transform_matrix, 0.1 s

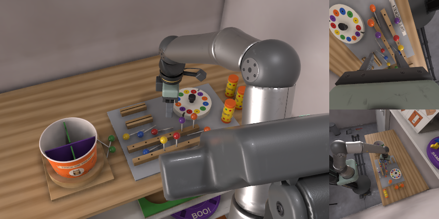R 529 -32 173, 0 0 -100, -90 43 0, 60. Camera -118 286 944, 61 -28 -74, -39 -92 3
matrix: -0.427 -0.904 0.001 0.529 -0.904 0.427 0.001 -0.032 -0.001 -0.001 -1.000 0.173; gripper: 0.060

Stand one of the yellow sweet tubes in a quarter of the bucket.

matrix: -0.504 -0.864 0.001 0.527 -0.864 0.504 0.001 -0.092 -0.001 -0.001 -1.000 0.169
